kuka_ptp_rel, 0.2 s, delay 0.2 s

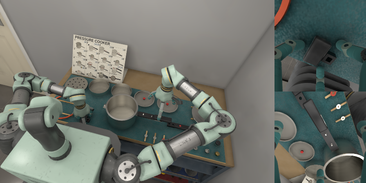R joints 111 56 -100 111 -114 113 75, 447 -296 226, 0 0 -100, -52 85 0, 142, tips 0 -82 147, 71 41 147, -71 41 147. L joints 77 39 -97 130 -140 103 30, 355 145 27, 0 0 -100, 86 -50 0, 68, tips 0 42 146, 36 -21 146, -36 -21 146. Torso joints 304. Base. Camera -120 -245 976, 64 10 -76, 24 -97 7

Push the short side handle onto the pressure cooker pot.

R: GRIP(128.8)
R: SET_thumb({thumb_x 0.0, thumb_y 12.9, thumb_z 0.0})
R: SET_index({index_x -11.4, index_y -6.1, index_z 0.2})
R: SET_middle({middle_x 10.4, middle_y -6.1, middle_z 0.2})
L: GRIP(59.2)
L: SET_thumb({thumb_x 0.0, thumb_y -4.4, thumb_z -0.4})
L: SET_index({index_x -3.9, index_y 2.6, index_z -0.1})
L: SET_middle({middle_x 4.0, middle_y 1.9, middle_z 0.0})
